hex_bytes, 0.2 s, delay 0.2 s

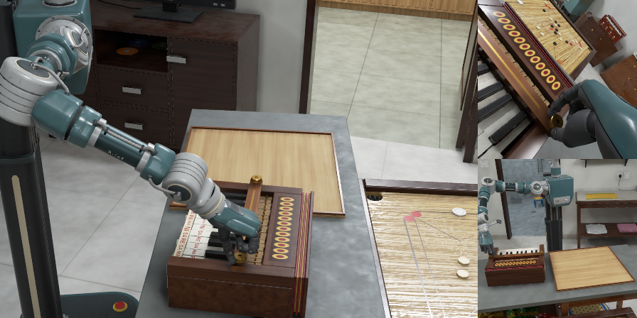R 19 813 1066, 1 100 -1, 98 -1 21, 3, tips 6 33 125, 25 56 125, 6 45 69, -10 42 62, -22 41 56. Base. Camera 960, 1 49 87, 100 -2 0

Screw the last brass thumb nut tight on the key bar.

802805801800800800FFF80F8077F37E37FB8028008008008008008008008008007FF801803
